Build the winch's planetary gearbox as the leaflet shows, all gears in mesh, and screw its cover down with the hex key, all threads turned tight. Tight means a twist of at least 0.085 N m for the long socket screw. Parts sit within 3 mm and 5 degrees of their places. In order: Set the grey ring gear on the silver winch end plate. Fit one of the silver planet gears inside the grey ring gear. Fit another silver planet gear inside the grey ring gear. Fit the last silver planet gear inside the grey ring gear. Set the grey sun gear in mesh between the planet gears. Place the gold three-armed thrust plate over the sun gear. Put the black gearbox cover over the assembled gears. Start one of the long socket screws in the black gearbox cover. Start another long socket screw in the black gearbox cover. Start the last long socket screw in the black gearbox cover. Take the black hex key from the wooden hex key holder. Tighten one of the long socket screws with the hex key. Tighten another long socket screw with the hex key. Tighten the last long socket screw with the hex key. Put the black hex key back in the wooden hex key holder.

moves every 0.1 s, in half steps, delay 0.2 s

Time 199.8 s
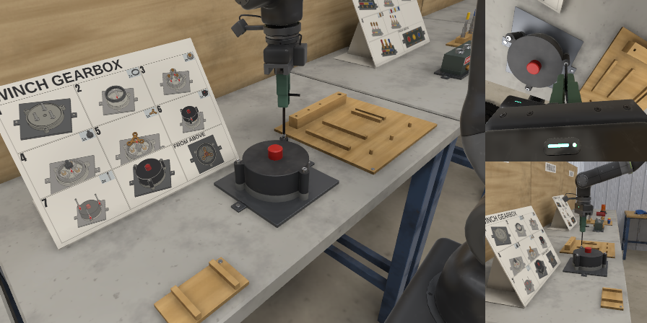C533 R516582424502600499513501599004e558480356

R502498498500394502500
R502498498500394502500
R502498498500394500500
R500500500500394500500
R500500500500394500500
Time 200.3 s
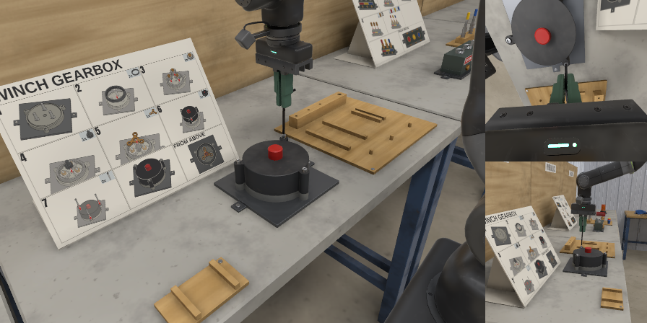C533 R516582424501600501416500555004e559479354

R502500498500394500500
R502498498500394500500
R502498498500394500500
R502498498500394500500
R502500498500394500500
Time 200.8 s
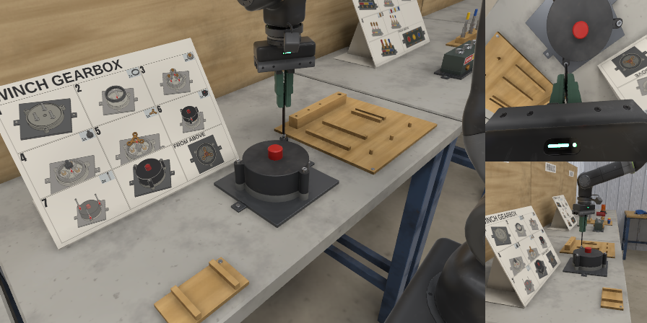C533 R516582424500600502406500467004e560479354

R500500498500394500500
R500498500500394500500
R500498500500394502500
R502500498500394502500
R502500498500394500500
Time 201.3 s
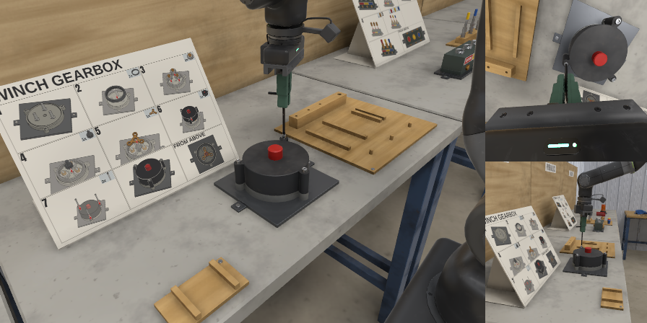C533 R516582424498600500478500402004e560479355

R500498498502394500500
R500498498502394500500
R502498498500394500500
R500498498500394500500
R500498500500394502500
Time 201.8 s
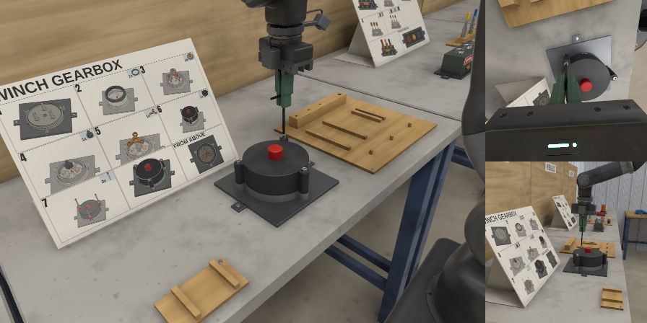C533 R516582424499600499571500430004e559479355

R502498498500402502500
R502500498500440500500
R502502498500480500500
R500504498
R502504498500504500500
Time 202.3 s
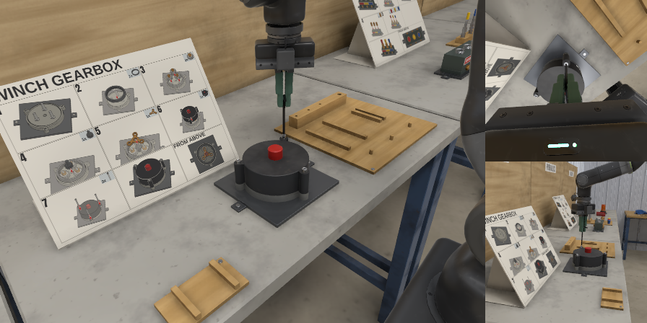C533 R516582424500600497600500500004e559479356

R502506498500510500500
R502506500500514500500
R500504498500510500500
hold
hold
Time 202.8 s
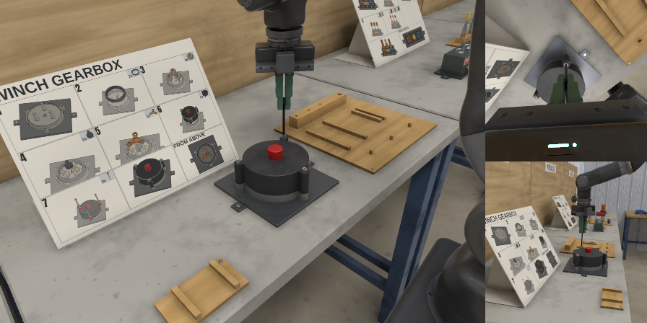C533 R516584424499600497600501493004e558480356

hold
R502500498500550500500
R502500498500598500500
R502500498500612500500
R500500498500614500500
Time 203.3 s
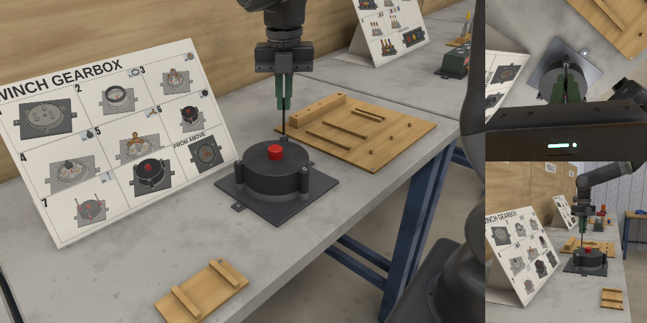C533 R516584424499600498594501467004e559479356

R500500498498616500500
R500500498498614500500
R500500498500614500500
R500500498500614500500
R502500500498614500500
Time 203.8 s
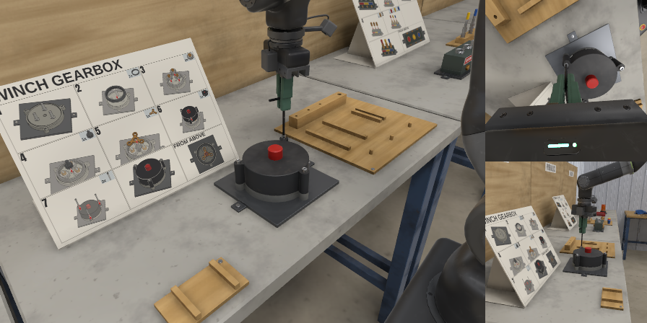C533 R516584424497600500514500401004e559479355

R502500500498616500500
R502500498500616500500
R502500498500614500500
R502500498500614500500
R500500498500614500500
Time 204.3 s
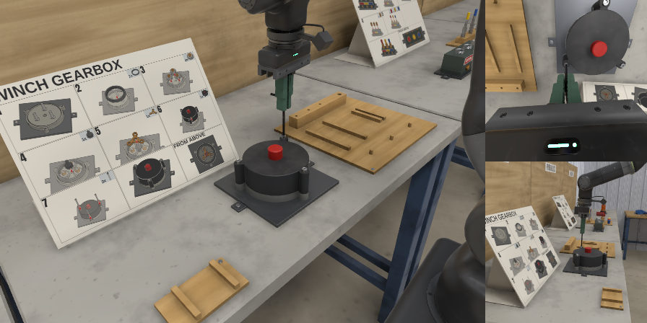C533 R516584424499600502418500443004e559479355

R500500498500614500500
R502500500498616500500
R502500500498616500500
R502500498500614500500
R502500498502614500500
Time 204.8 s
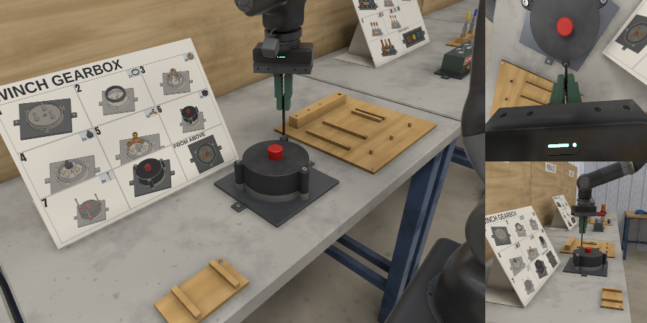C533 R516584424501600501412500547004e558479356

R502500498500614500500
R502500498500614500500
R500500498500616500500
R500500498500616500500
R500500498500606500500
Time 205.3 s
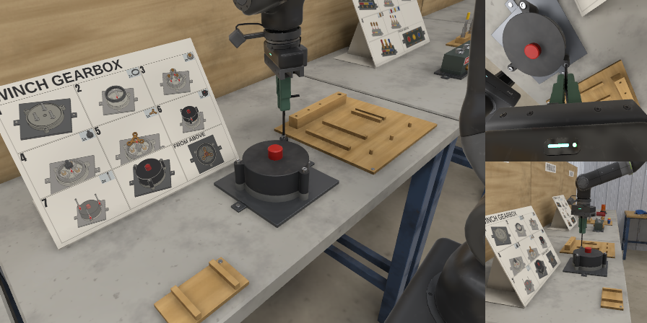C533 R516584424502600500501500600004e558480356

R502496498500560500500
R502494498500512500500
R502490498500494500500
R500488498500486500500
R500492498500450500500
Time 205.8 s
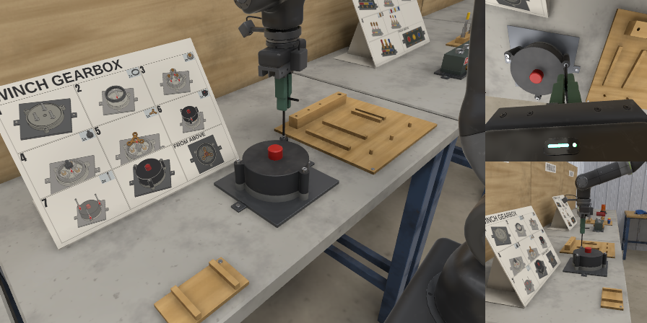C533 R516583424501600498555501583004e558480356

R500496500500414500500
R502498500500398500500
R502500498500394500500
R502500498500394500500
R502498498500394500500
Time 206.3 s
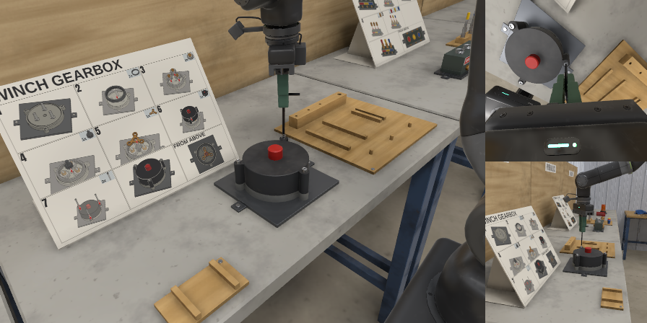C533 R516582424502600499493501600004e558479355

R502498498500394502500
R500498498500394502500
R500498500500394500500
R502500500500394500500
R502500498500394500500
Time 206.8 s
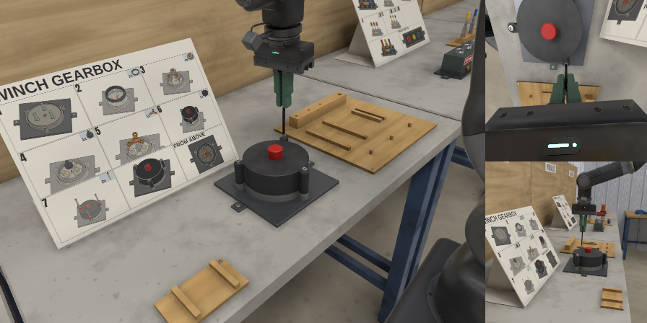C533 R516582424501600502411500546004e559479355

R502498498500394500500
R500498498500394500500
R500500498500394500500
R502500498500394500500
R502498498500394500500
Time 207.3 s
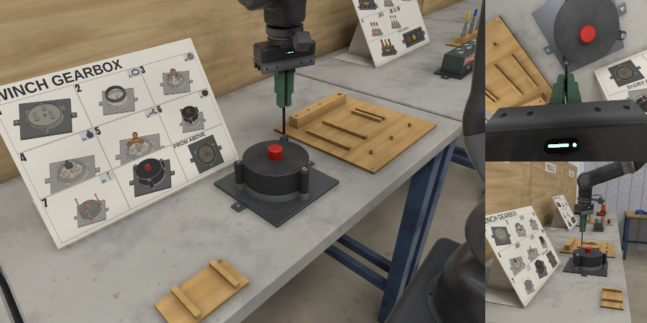C533 R516582424499600502414500449004e560479354

R500498500500394502500
R500498498500394502500
R502500498500394500500
R502500498502394500500
R500498498502394500500
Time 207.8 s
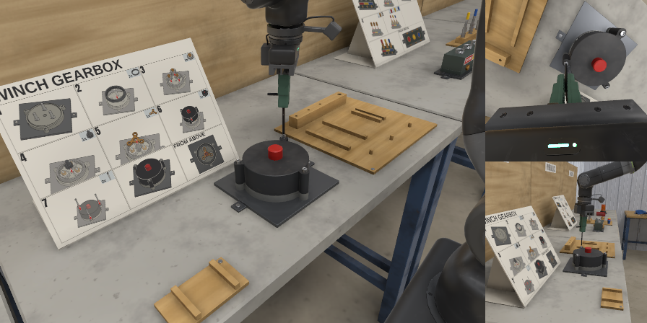C533 R516582424498600499508500400004e560479355

R502498498500394500500
R502498500500394500500
R500498500500394502500
R500498498500394500500
R502500498500402500500
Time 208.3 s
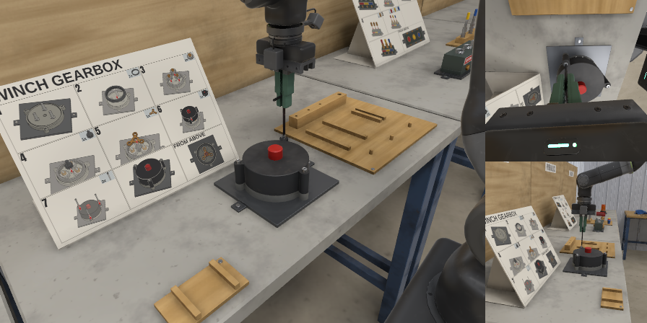C533 R516582424499600498584500446004e559479356

R502502498500440500500
R502502498500480502500
R500502498
R500504498500504500500
R500506498500510500500
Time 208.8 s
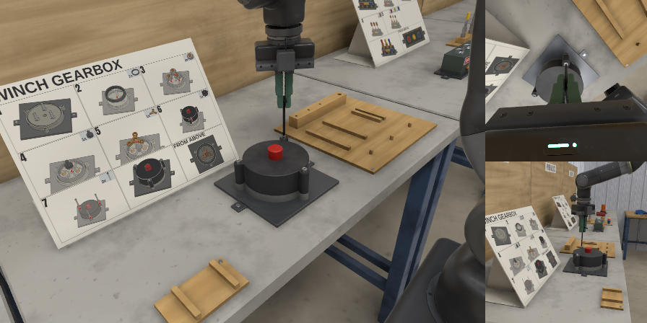C533 R516583424499600497600501500004e559480356

R502506498500514500500
R502502498500510500500
hold
hold
R500500498500550500500
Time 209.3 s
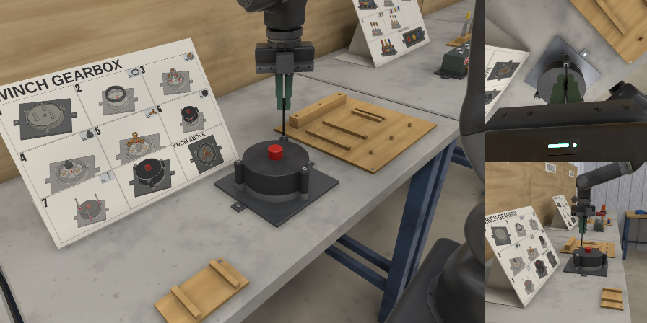C533 R516584424499600498600501492004e558480356

R500500498500598500500
R500500498500612500500
R502500498500614500500
R502500498500616500500
R502500500498614500500
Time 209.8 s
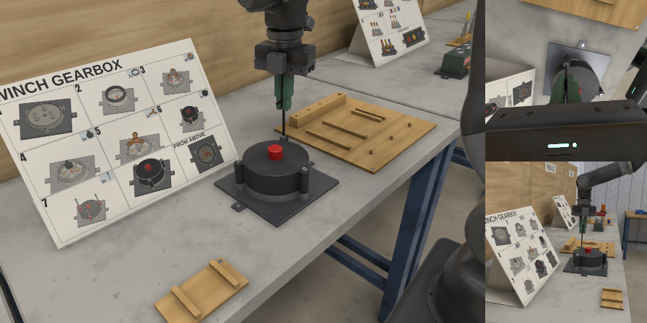C533 R516584424498600499572500430004e559479356

R500500500498614500500
R500500498500616498500
R500500498500614498500
R502500498500614500500
R502500498500616500500
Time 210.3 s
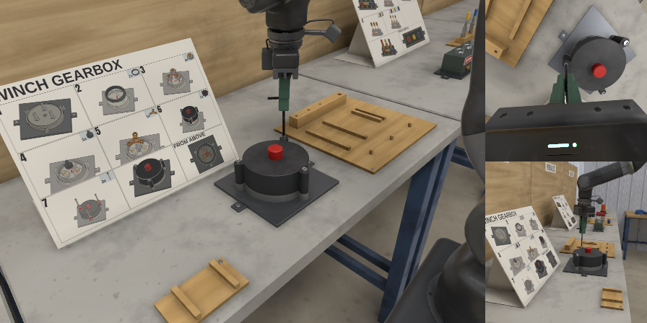C533 R516584424498600501470500405004e559479355

R502500498500614500500
R502500498500614500500
R502500498500616500500
R502500498498614500500
R502500498498614500500
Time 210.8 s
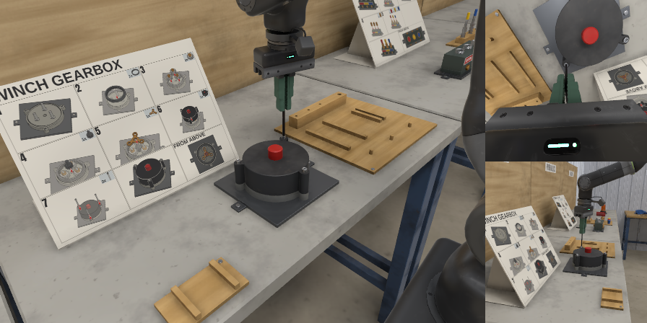C533 R516584424500600503401500483004e559479355

R502500498500616500500
R502500498500614500500
R502500498500614500500
R502500498500614500500
R500500498500614500500
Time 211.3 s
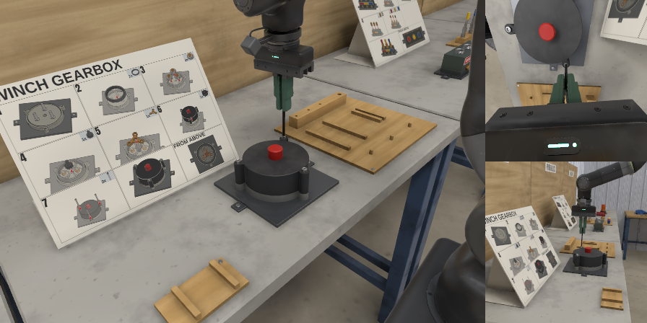C533 R516584424502600501440500580004e558480356

R500500498500616500500
R502500498500616500500
R502500498500606500500
R502496498500560500500
R500494498500512500500
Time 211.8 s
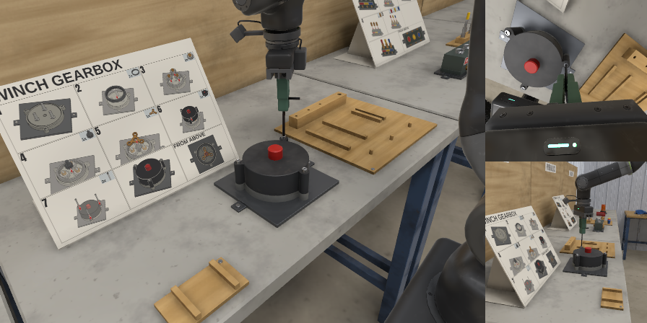C533 R516584424502600499543501590004e558480356

R500490498500494500500
R500488498500486500500
R502492498500450500500
R502496500500414500500
R502498500500398500500
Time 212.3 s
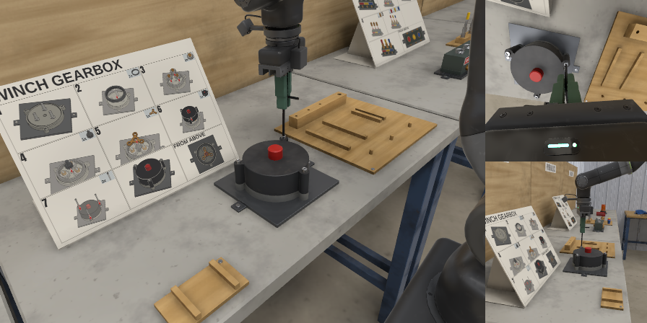C533 R516582424502600499541501591004e558480356

R500498498500394500500
R500498498500394500500
R502500498500394500500
R502500498500394502500
R502498498500394502500
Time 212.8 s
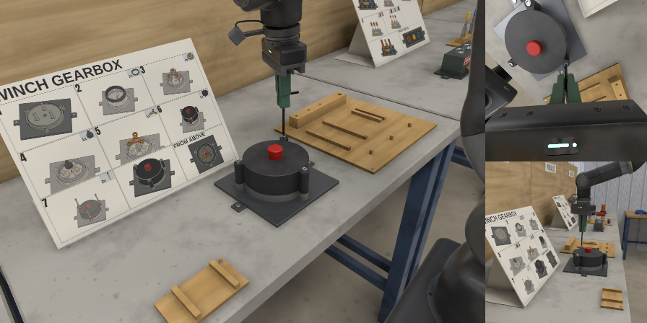C533 R516582424502600501454501589004e558479355

R502498500500394500500
R502500500500394500500
R500500498500394500500
R500498498500394500500
R502498498500394500500
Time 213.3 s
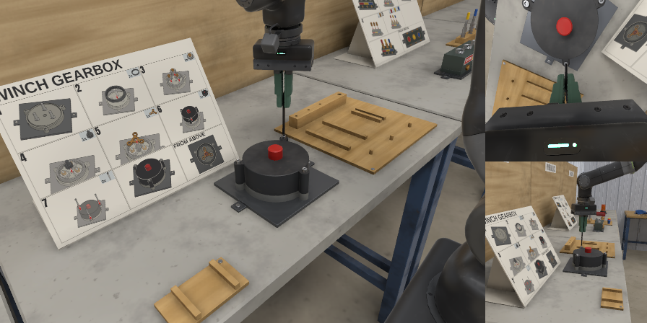C533 R516582424500600502400500507004e559479354

R502498498500394500500
R500500498500394500500
R500500500500394500500
R502498500500394500500
R502498498500394502500
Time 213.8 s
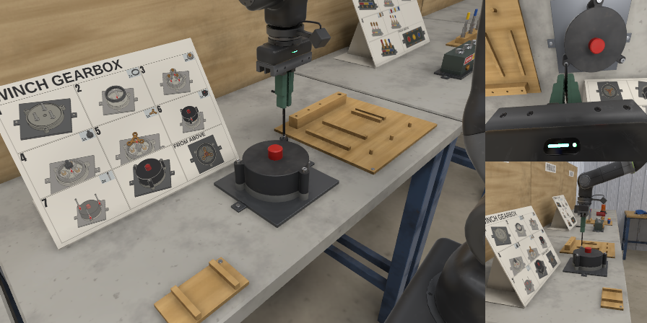C533 R516582424498600501450500413004e560479355

R500498498500394502500
R500500498502394500500
R502500498502394500500
R502498498500394500500
R502498498500394500500
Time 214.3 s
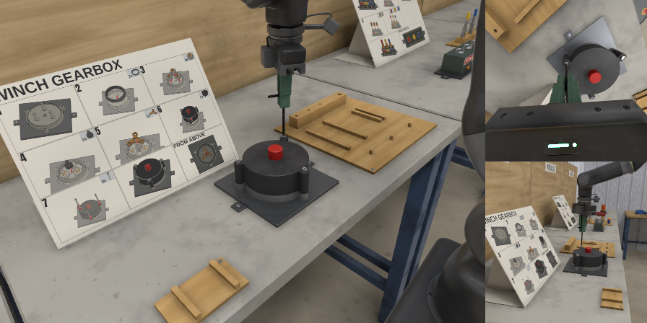C533 R516582424498600499538500407004e559479355

R500500498500394500500
R500498498500394500500
R500498500500402502500
R502500498500440502500
R502502498500480500500
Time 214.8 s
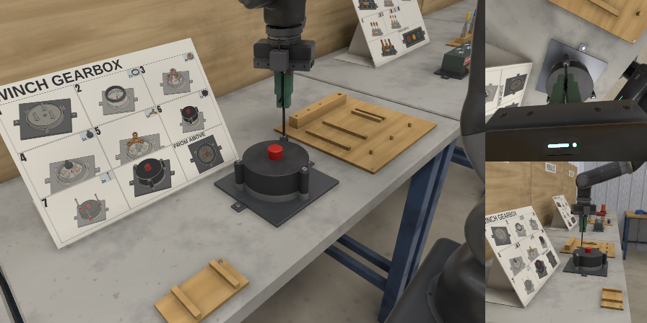C533 R516582424500600497599500483004e559480356

R502504498
R500504498500504500500
R500504498500510500500
R502504498500514500500
R502504498500510500500
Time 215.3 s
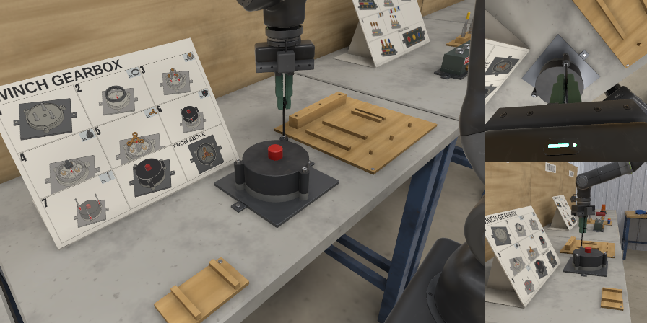C533 R516583424500600497600500498004e558480356

R502500498500504500500
hold
hold
R500500498500544500500
R500500498500590500500
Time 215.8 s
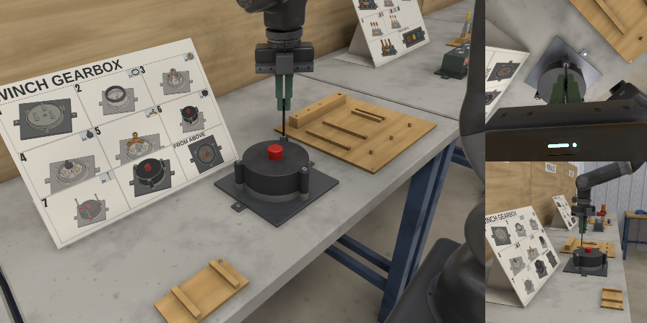C533 R516584424499600498600500492004e558480356

R502500498500604500500
R502500498500604500500
R502500498500604500500
R500500500498606500500
R500500500498606500500
